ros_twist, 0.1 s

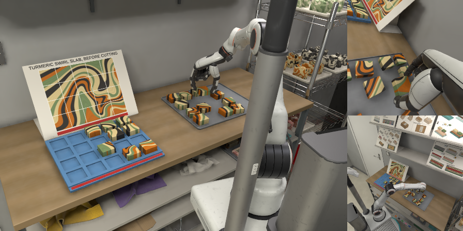R 691 -72 85, -1 0 -100, 63 78 0, 44, tips 21 21 177, 21 110 178, 9 63 94, -14 58 85, -31 58 77. Base. Camera -507 507 724, 80 -29 -52, -32 -95 4

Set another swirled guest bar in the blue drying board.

twist: {linear: {x: -0.132, y: 0.175, z: 0.011}, angular: {x: 0.01, y: 0.01, z: -1.09}}
gripper: {position: 0.029}
thumb: {thumb_x: 0.000, thumb_y: 0.000, thumb_z: 0.000}
index: {index_x: 0.000, index_y: 0.000, index_z: 0.000}
middle: {middle_x: 0.000, middle_y: 0.000, middle_z: 0.000}
ring: {ring_x: 0.000, ring_y: 0.000, ring_z: 0.000}
little: {little_x: 0.000, little_y: 0.000, little_z: 0.000}
cmd_vel: {linear: {x: 0.000, y: 0.000}, angular: {z: 0.00}}
